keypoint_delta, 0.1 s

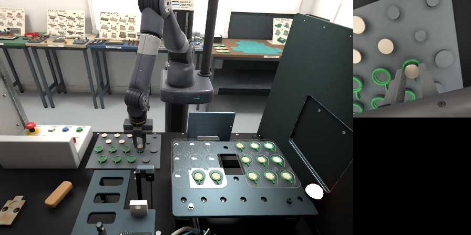R -131 604 682, 0 100 0, 100 0 4, 24. Base. Camera 646, 2 56 83, 100 -4 0

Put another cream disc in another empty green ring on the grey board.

R500507500504500499495500499 B500500500
